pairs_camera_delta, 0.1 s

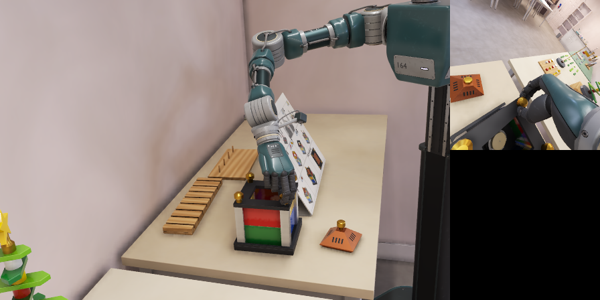R 148 116 1190, 8 93 36, 24 33 -91, 17, tips 15 30 124, 23 63 125, 7 61 126, -10 43 56, -22 41 51. Base. Camera 714, -9 -93 -36

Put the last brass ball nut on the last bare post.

position x=+1 y=+0 z=+0 rotation rx=+1.3 ry=+13.6 rz=+5.3 grip=-15 thumb thumb_x=+5 thumb_y=+23 thumb_z=-8 index index_x=-2 index_y=-12 index_z=-4 middle middle_x=+0 middle_y=-9 middle_z=-4 ring ring_x=+0 ring_y=+0 ring_z=+0 little little_x=+0 little_y=+0 little_z=+0 | base forward=+0 left=+0 turn_left=+0.0
